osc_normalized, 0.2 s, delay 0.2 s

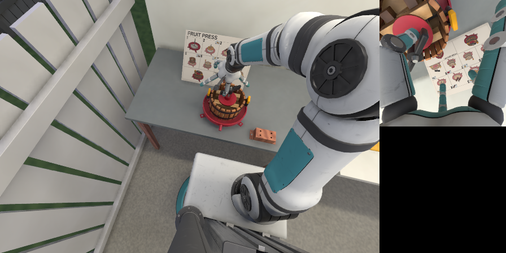R 572 163 241, 40 8 -91, 89 20 41, 135, tips 0 -79 146, 113 -37 129, 43 60 147, -43 60 147, -112 -36 130. Base. Camera 1 202 843, 41 10 -91, 24 -97 0

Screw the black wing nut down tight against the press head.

[0.146, 0.053, 0.002, 0.000, 0.000, 0.000, -0.73, 0.000, 0.000, 0.000, 0.000, 0.000, 0.000, 0.012, 0.014, 0.000, -0.009, 0.010, 0.001, 0.000, 0.000, 0.000, 0.000, 0.000, 0.000]
